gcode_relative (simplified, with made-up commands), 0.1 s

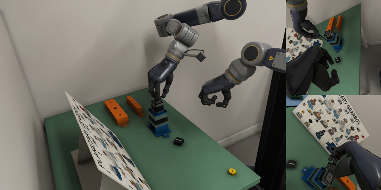R 488 -127 194, 7 -14 -99, 98 21 4, 7, tips 19 36 124, 23 59 126, 6 58 124, -10 40 66, -22 39 60. L 359 16 171, 0 0 -100, -57 82 0, 7, tips 17 -32 106, 18 -63 108, 7 -43 74, -10 -40 66, -21 -39 59. Base. Camera 845 538 607, -35 -81 -47, -90 44 -9

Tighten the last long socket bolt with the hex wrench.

T1 G91 G1 X-1.1 Y-1.6 Z0.0 A-1.8 B0.1 C6.2 S1.8
T2 G91 G1 X0.0 Y0.0 Z0.0 A0.0 B0.0 C0.0 S6.7
